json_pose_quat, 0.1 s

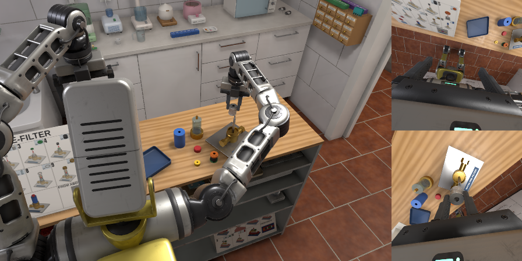R 472 -494 204, 0 1 -100, -54 -84 -1, 31. L 341 13 464, 0 0 -100, 0 -100 0, 110. Base. Camera -332 -29 931, 68 -26 -68, -35 -94 1
{"right": {"position": [0.472, -0.494, 0.204], "rotation": [0.005, -0.960, 0.279, 0.000], "gripper": 0.031}, "left": {"position": [0.341, 0.013, 0.464], "rotation": [0.001, 1.000, 0.000, 0.001], "gripper": 0.110}, "base": [0.000, 0.000, 0.000]}

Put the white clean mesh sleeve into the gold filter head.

{"right": {"position": [0.475, -0.507, 0.196], "rotation": [0.001, -0.957, 0.291, 0.002], "gripper": 0.027}}
